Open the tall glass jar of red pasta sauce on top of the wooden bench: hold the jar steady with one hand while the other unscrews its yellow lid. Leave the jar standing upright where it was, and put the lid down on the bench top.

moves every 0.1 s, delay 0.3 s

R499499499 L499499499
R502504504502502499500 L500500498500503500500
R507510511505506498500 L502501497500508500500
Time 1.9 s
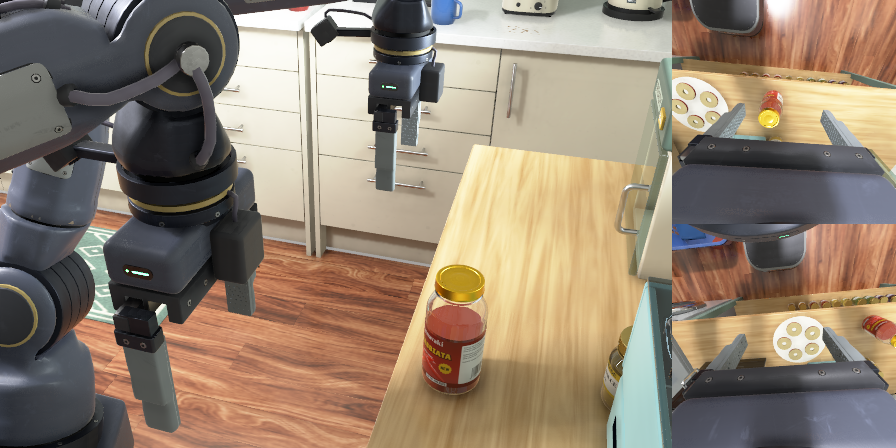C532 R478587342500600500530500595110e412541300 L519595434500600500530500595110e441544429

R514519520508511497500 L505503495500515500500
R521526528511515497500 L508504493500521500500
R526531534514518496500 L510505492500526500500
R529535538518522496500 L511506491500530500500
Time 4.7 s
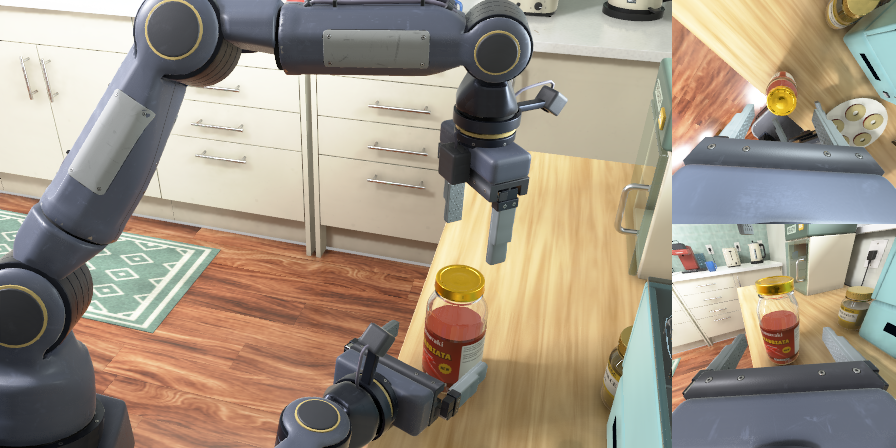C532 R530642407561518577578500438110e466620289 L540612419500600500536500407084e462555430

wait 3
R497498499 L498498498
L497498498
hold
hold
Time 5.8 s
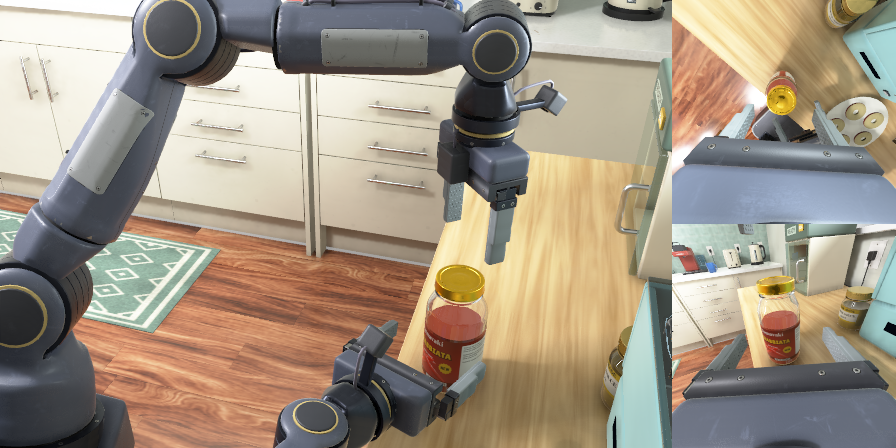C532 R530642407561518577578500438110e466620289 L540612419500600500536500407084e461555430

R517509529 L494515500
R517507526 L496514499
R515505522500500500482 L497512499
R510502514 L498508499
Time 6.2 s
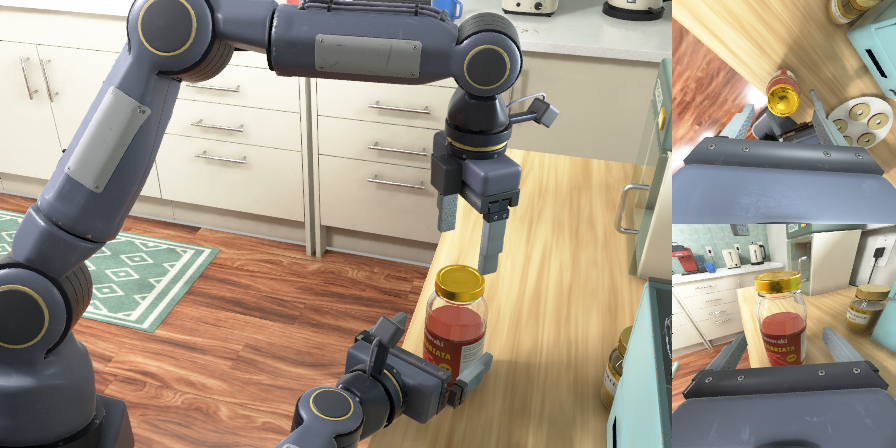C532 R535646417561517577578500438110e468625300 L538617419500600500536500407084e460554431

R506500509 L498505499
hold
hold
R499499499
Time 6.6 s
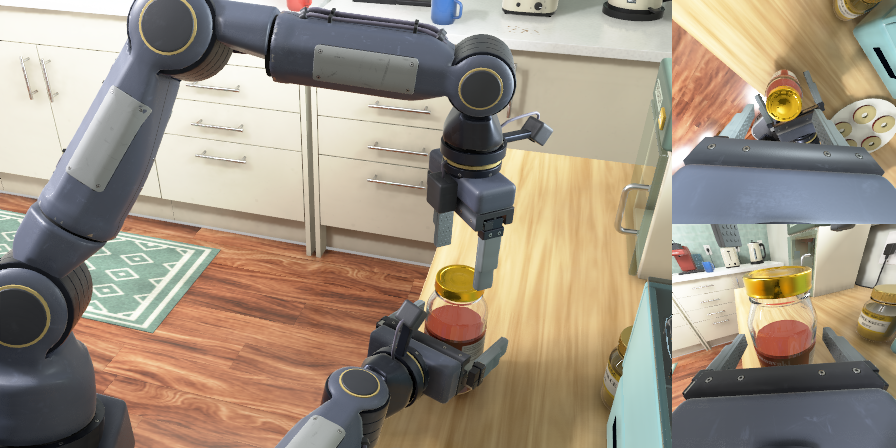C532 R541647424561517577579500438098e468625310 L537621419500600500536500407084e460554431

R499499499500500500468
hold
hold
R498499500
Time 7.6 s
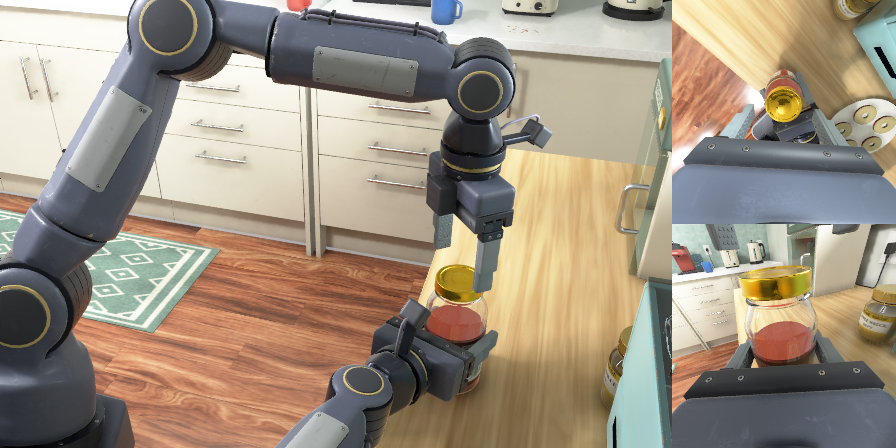C532 R541648424561517577578500438075e468625310 L537622419501600500536500407084e460554431

L498506500
hold
hold
L499499499500500500469
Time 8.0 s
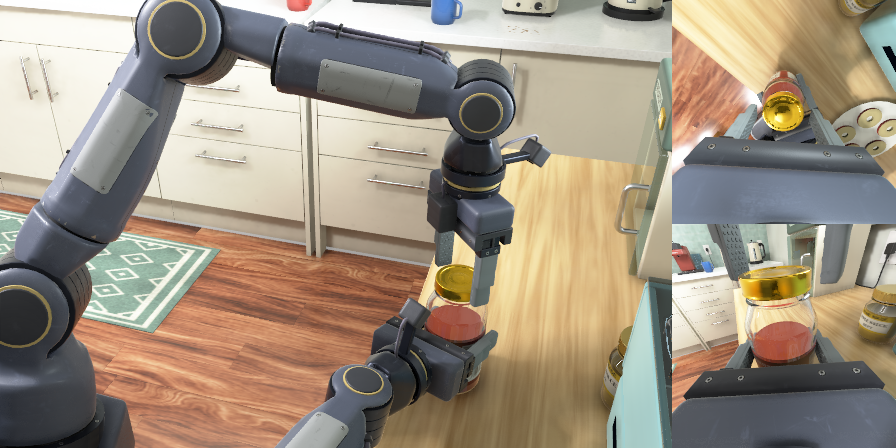C532 R541648424561517577578500438075e468625310 L537629419499600500536500407076e461555432

hold
hold
hold
L499498499500499500500
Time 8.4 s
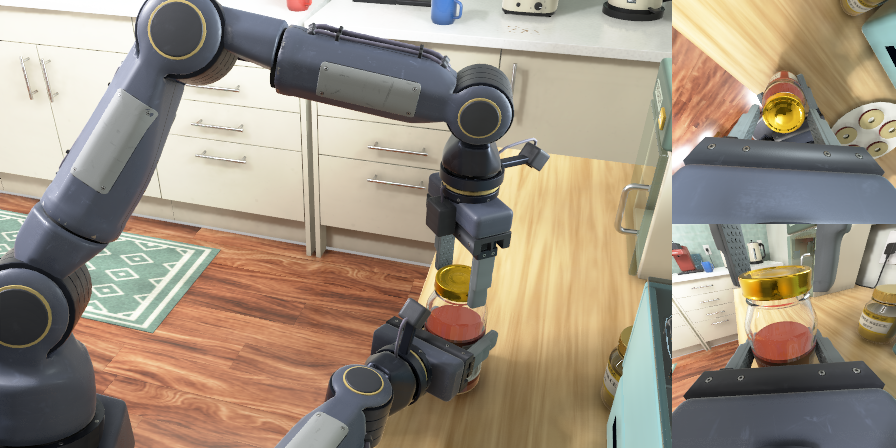C532 R541648424561517577578500438075e468625310 L537629419499600500536500407060e461555432

L499498499500494500500
L499498499500487499500
L499498499500476499500
L499498499500466500500
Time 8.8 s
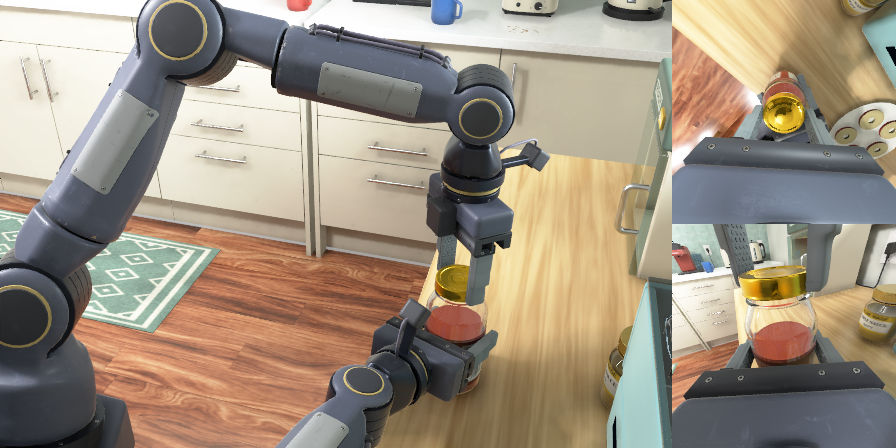C532 R541648424560517578579500439075e468625310 L537629419499600500538500408059e461555432

L499498499500455500500
L499498499500447500500
L499498499501443500500
L499498499501444500500
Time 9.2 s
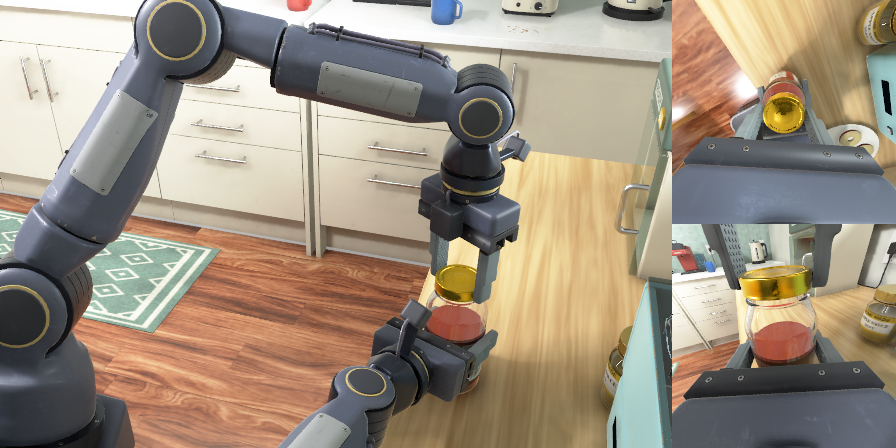C532 R541648424560517578579500439075e468625310 L537629419499600499575500434059e461554430

L499498499500445500500
L499498499500444500500
L499498499500444500500
L499498499500444501500
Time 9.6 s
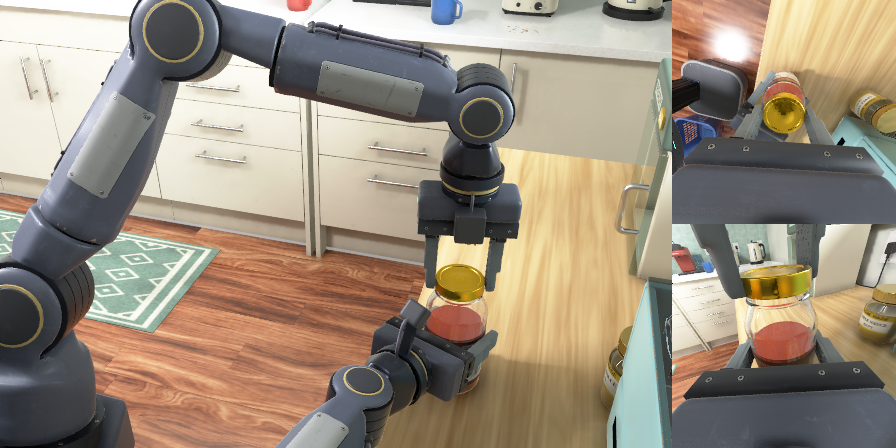C532 R541648424561517577579501438075e468625310 L537629419500600499599500512059e461553427

L499498499500444501500
L498498499500444501500
L498498499500444500500
L498498499500444501500
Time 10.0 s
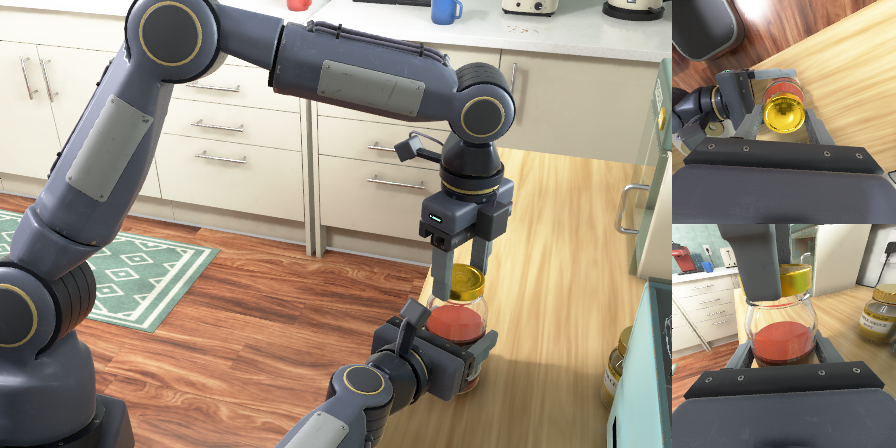C532 R541648424561518577579501438075e468625311 L538628419500600500558500581059e461552423

L499498499500444501500
L499498499500443501500
L499498499500443500500
L499498499500444500500
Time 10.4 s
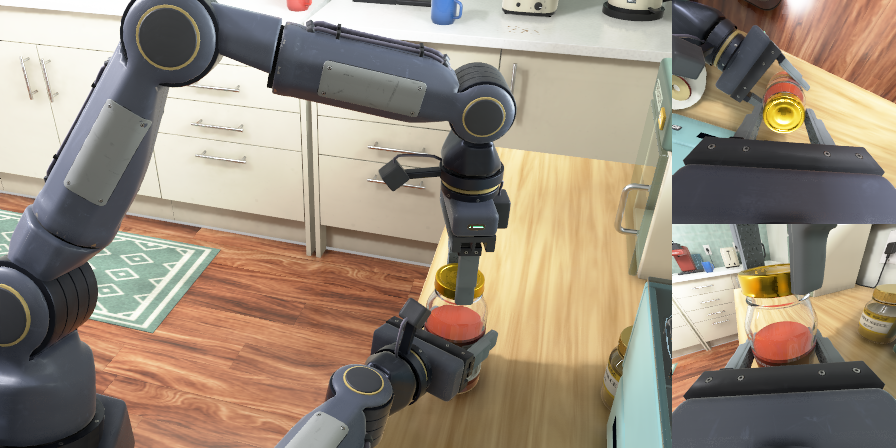C532 R541648424561517577579501438075e468625311 L537628419500600500480500598059e461551420

L499498499500444500500
L499498499500443500500
L499498499500444500500
L499498499500443500500
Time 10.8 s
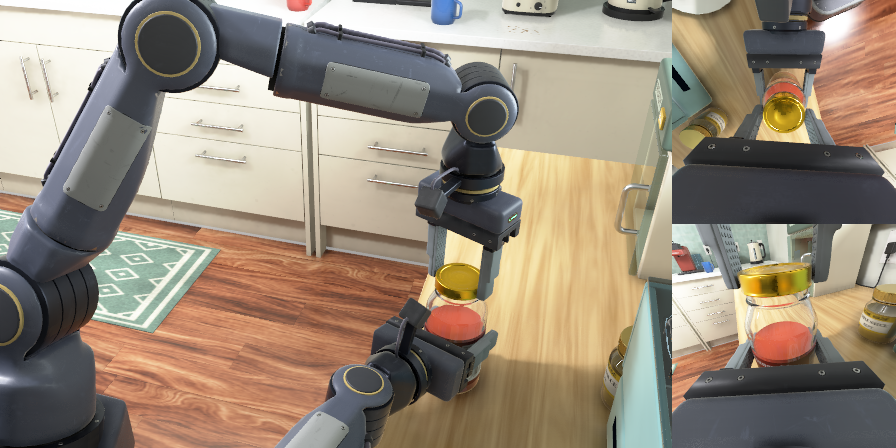C532 R541648424561517577579501438075e468625311 L537628419500600500414500550059e461550415

L499497499500445500500
L499497499500446500500
L499496499500456500500
L498496499500467500500
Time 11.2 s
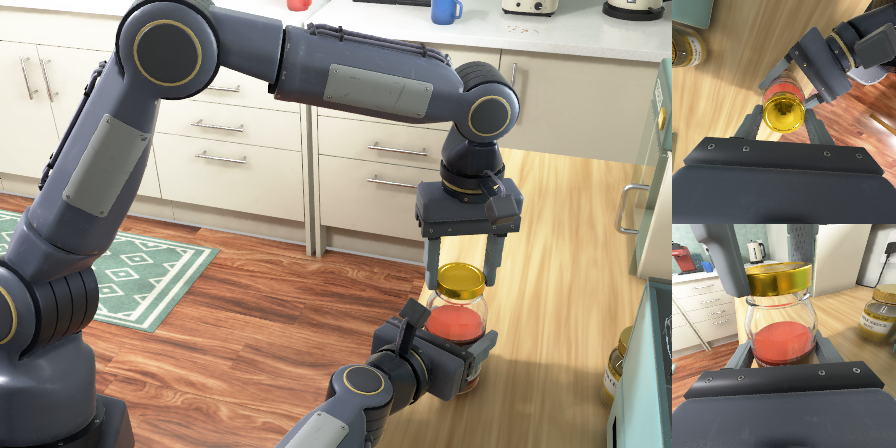C532 R541648424561518577579501438075e468625311 L537628419500600500405500469059e462550411

L498498500500482500500
hold
hold
hold
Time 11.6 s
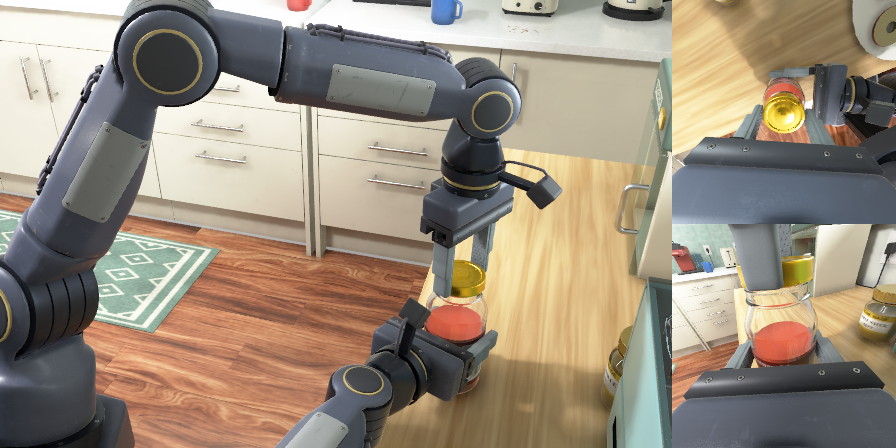C532 R541648424561517577579500438075e468625311 L537627419500600500431499428059e462550408

L498493499
R498499500500500500535 L499487500
L502482508
L506481517
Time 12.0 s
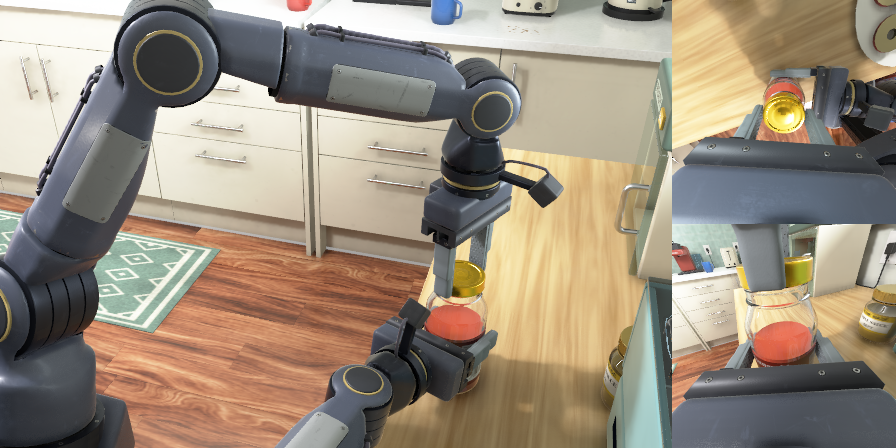C532 R541648424561517577579500438075e468625311 L537626419500600500431499428059e462550408

L510488529
L514498538
L516509541
L515517540
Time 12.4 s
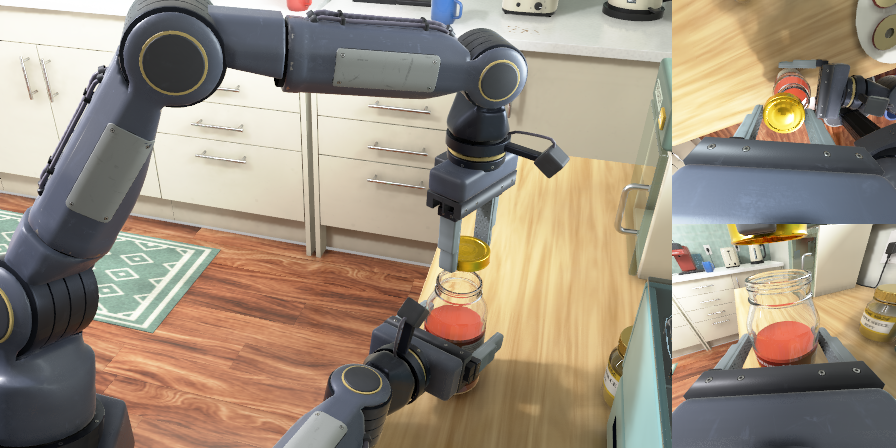C532 R541648424561517577579500438109e468625311 L540620427500600499431499428059e464552410

L512527535501500499500
R499498498 L510535529
R496498495 L507540520
R492497491 L505543514
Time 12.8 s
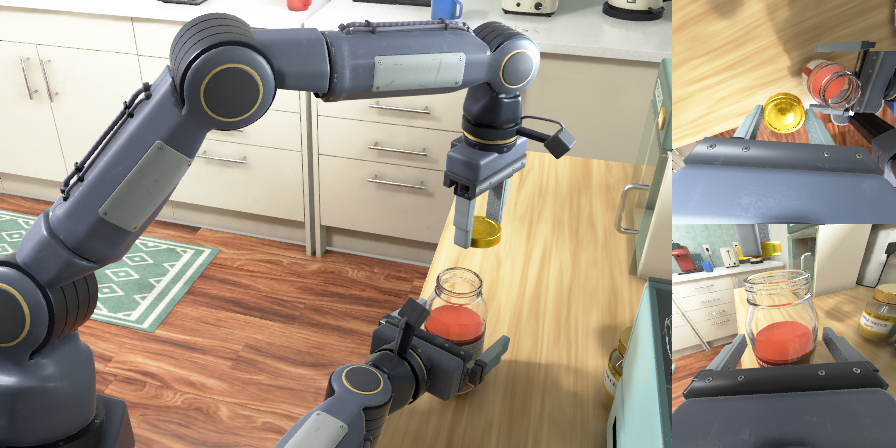C532 R541648424561518577578500438110e468625311 L547627444499600500431499428059e474561416

R486495483 L502546508
R481493475 L501546505
R476492469 L499541502
R474492468e495496461 L499535500
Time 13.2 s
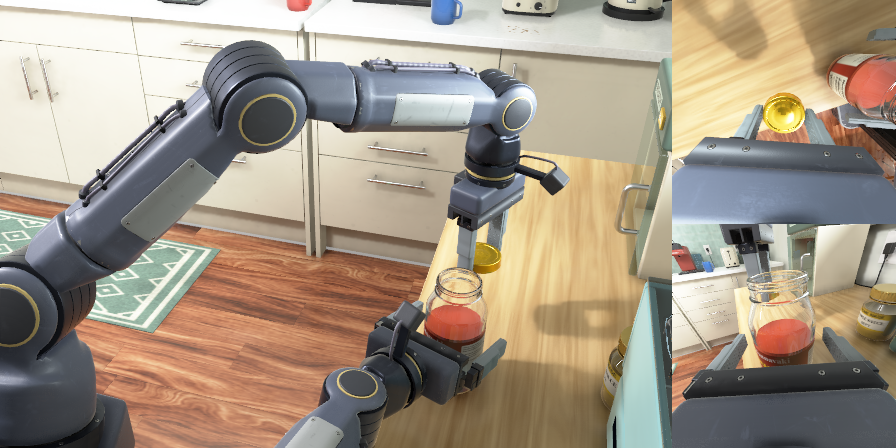C532 R538647421561518577578500438110e468625305 L550646451500600500431500428059e480569419

R475492470e494495465 L499527499
R479494474e494493471 L499518500
R484496481 L498511500
R490497489 L499506499
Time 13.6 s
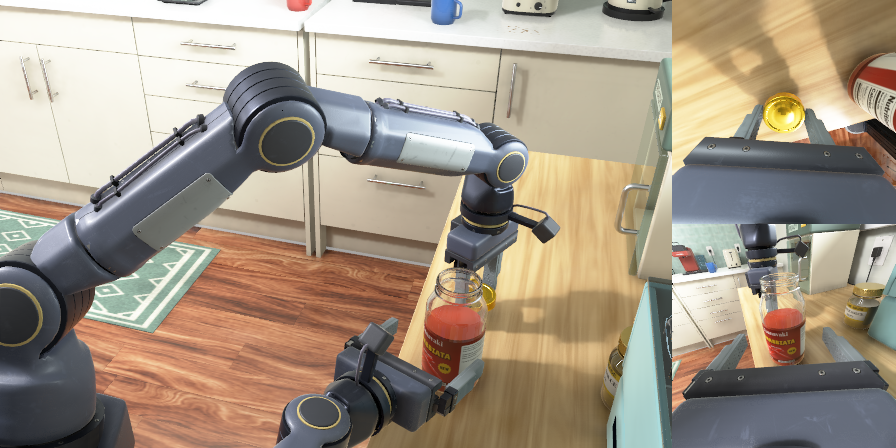C532 R528644408561517577578500438110e466623289 L550662451500600500431500428059e484574420

R495497495
L499500500
hold
hold
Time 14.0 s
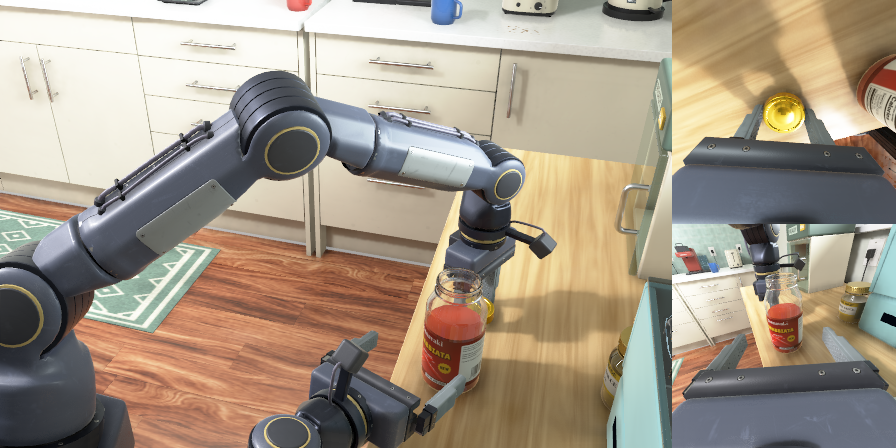C532 R523643402561517577578500438110e465622282 L550666451500600500431500428059e485576420

L499499500500500500524
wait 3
L498499499
hold
hold
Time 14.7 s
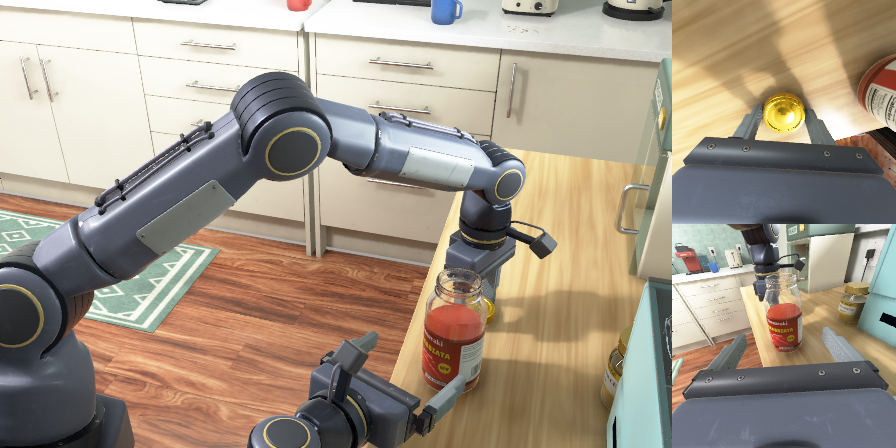C532 R523643402561518577579500438110e465622282 L550666452500600500431500428076e485576420

hold
L499493499
L498483499
L494472498
L488463496
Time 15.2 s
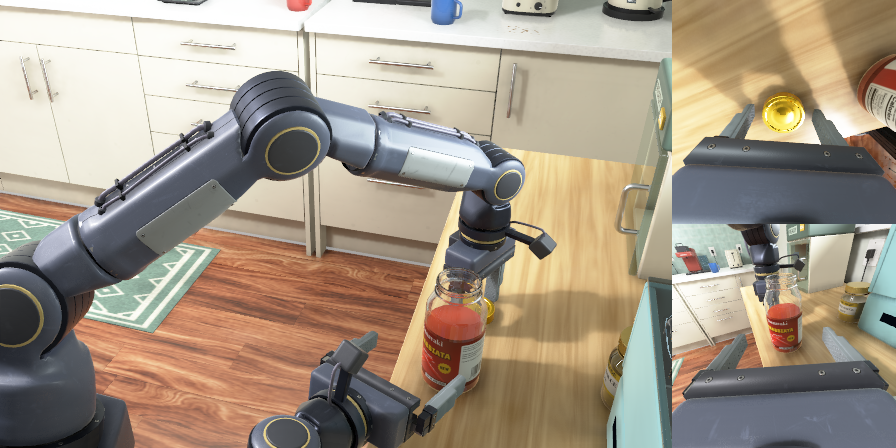C532 R523643402561517577579500438110e465622282 L550666451500600500431500428083e485576420

L482459493
L475462490
L473470490
L476478492
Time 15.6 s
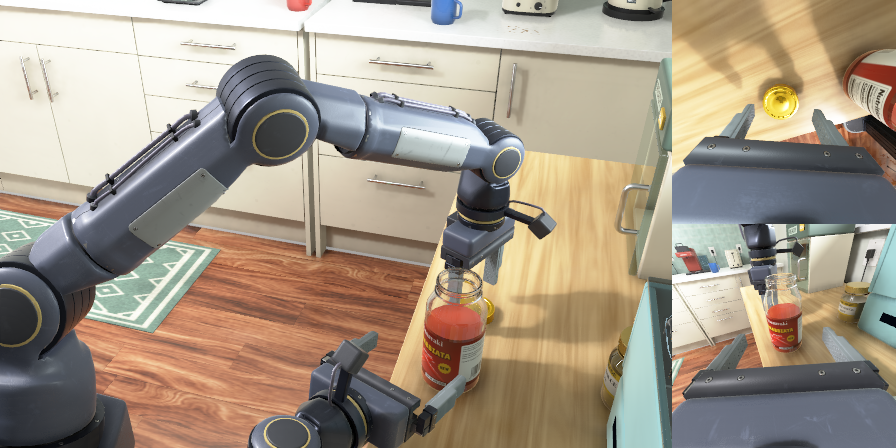C532 R523643402561517577579500438110e465622282 L547653450500600500431500428083e478566419

L483486494
L491494497
hold
hold
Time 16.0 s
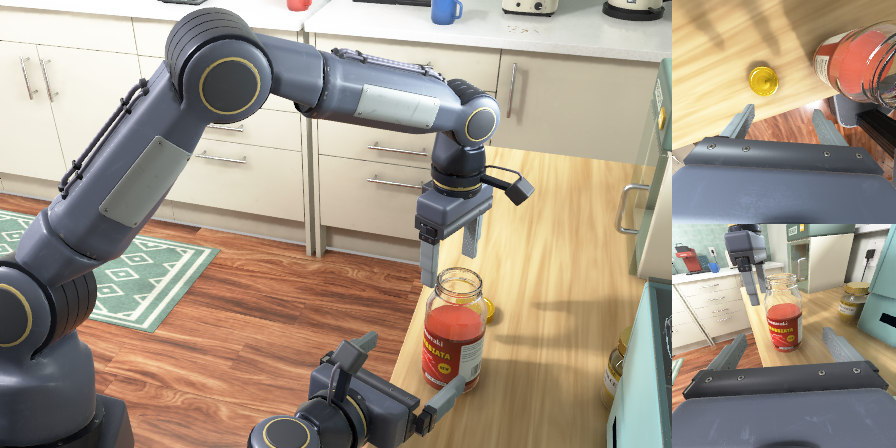C532 R523643402561517577579500438110e465622282 L537641447500600500431500428083e468556417

L499499499
hold
hold
hold
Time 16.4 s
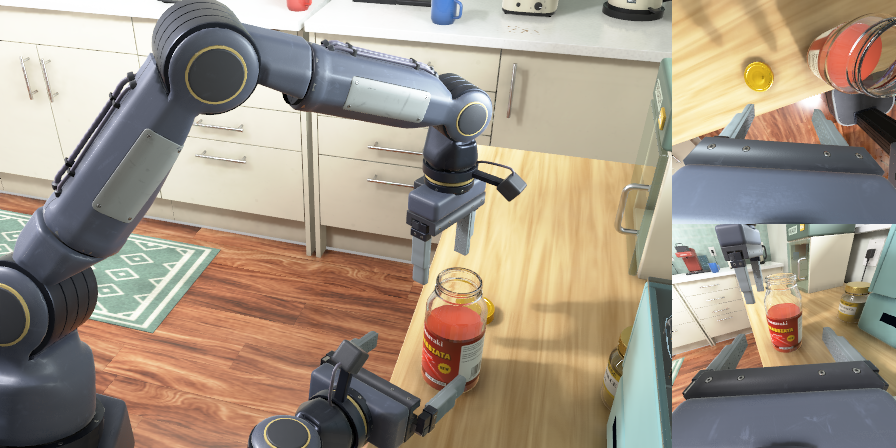C532 R523643402561518577579500438110e465622282 L536641446500600500431500428083e468556417

hold
hold
hold
hold
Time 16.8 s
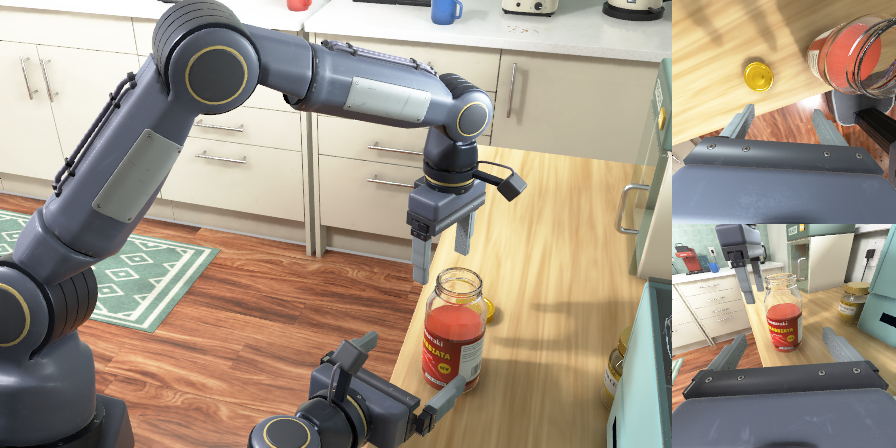C532 R523643402561517577578500438110e465622282 L536641446500600500431500428083e468556417

hold
hold
hold
hold
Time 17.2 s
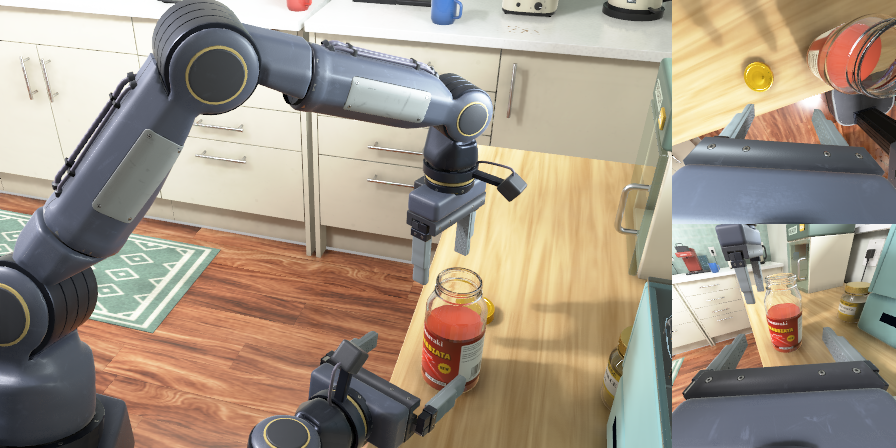C532 R523643402561517577578500438110e465622282 L536641446500600500431500428083e468556417

done
